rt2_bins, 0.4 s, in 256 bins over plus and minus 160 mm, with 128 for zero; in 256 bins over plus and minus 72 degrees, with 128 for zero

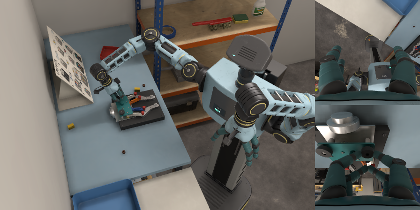R 263 -553 98, -37 20 -91, -48 -88 0, 22, tips 19 -19 130, 19 19 131, -19 6 126, -19 -5 126. L 412 167 532, 0 0 -100, 0 -100 0, 112, tips 19 66 131, 19 -66 131, -19 -66 131, -19 66 131. Base. Camera 996 350 1375, -49 -43 -76, -67 74 2

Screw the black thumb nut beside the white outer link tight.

0 132 132 127 128 128 78 238 128 124 130 128 134 132 128 134 131 128 122 131 128 128 128 128 128 128 0 128 128 128 128 128 128 128 128 128 128 128 128 128 128 128
